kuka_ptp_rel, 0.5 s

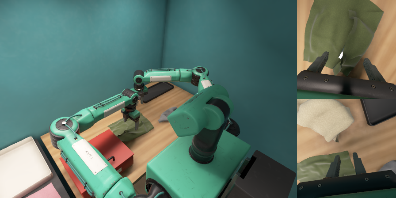R joints 102 42 -102 90 98 -85 62, 648 -251 81, 0 0 -100, -26 -96 0, 32. L joints 100 8 -97 92 99 -83 -3, 531 -83 77, 0 -1 -100, -100 -7 0, 90. Torso joints 551. Base. Camera -63 374 841, 56 -56 -61, -69 -72 3

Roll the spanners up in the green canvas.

L: PTP_REL {A1 -1.51, A2 -1.79, A3 0.38, A4 1.52, A5 -1.93, A6 0.16, A7 -10.93}
L: GRIP(92.8)
